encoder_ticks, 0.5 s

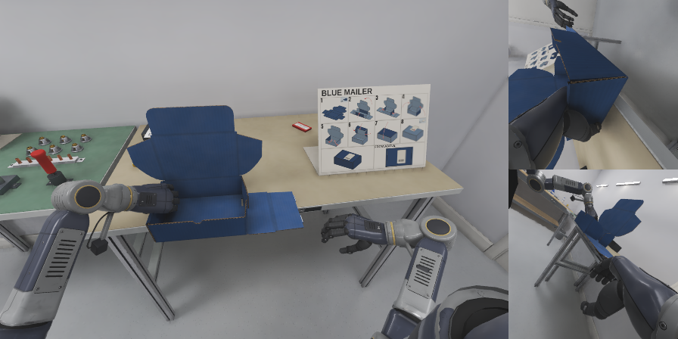R joints 61 21 -8 87 75 -114 -80, 390 -336 809, 28 42 -87, 48 72 50, 51, tips 15 14 124, 21 79 125, 4 80 126, -12 79 121, -27 81 109. L joints 33 49 -46 87 61 -76 -90, 598 125 884, 68 0 -73, 15 98 13, 11, tips 14 -34 124, 21 -64 125, 4 -56 125, -13 -56 121, -28 -57 110. Torso joints 488. Base. Camera 115 -23 1361, 76 -20 -62, -26 -97 0
2742,2287,1962,3037,2902,749,1138,51,15,14,124,21,79,125,4,80,126,-12,79,121,-27,81,109,2429,2601,1525,3041,2746,1181,1020,11,14,-34,124,21,-64,125,4,-56,125,-13,-56,121,-28,-57,110,488,0,0,2048

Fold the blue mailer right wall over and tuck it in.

2741,2287,1961,3038,2902,750,1140,96,15,-36,107,21,129,107,4,130,108,-13,128,106,-30,123,86,2432,2593,1523,3042,2740,1190,1012,8,15,-37,124,21,-64,125,4,-54,125,-13,-56,121,-28,-57,110,488,0,0,2048
